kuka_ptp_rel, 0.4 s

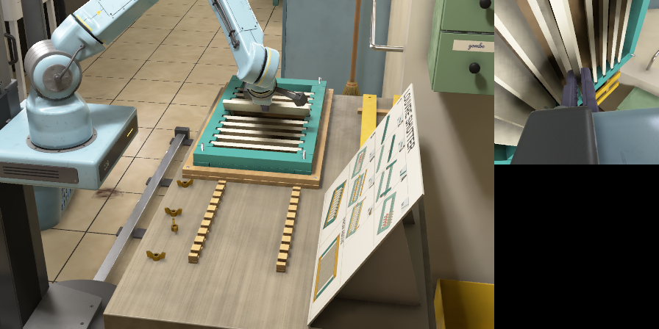R joints -32 49 -51 110 49 97 91, 541 100 86, 0 64 -77, 1 77 64, 7. Torso joints 512. Base. Camera 752 -1459 773, -14 87 -47, 99 16 0

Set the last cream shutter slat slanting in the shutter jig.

PTP_REL {A1 -1.14, A2 1.59, A3 0.63, A4 0.31, A5 2.66, A6 -1.00, A7 -0.08}
GRIP(0.0)
